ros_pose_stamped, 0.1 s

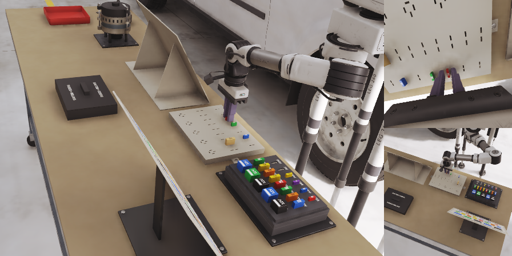R 561 -102 17, 0 0 -100, 0 -100 0, 16. Base. Camera 1222 896 687, -40 -75 -52, -90 42 9
pose: {position: {x: 0.5609, y: -0.1021, z: 0.0174}, orientation: {x: 1.000, y: 0.000, z: -0.001, w: 0.001}}
gripper: {position: 0.0164}
base: {forward: 0.0000, left: 0.0000, turn_left: 0.000}

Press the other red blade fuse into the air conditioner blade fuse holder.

pose: {position: {x: 0.5611, y: -0.1026, z: 0.0171}, orientation: {x: 1.000, y: 0.000, z: -0.001, w: 0.001}}
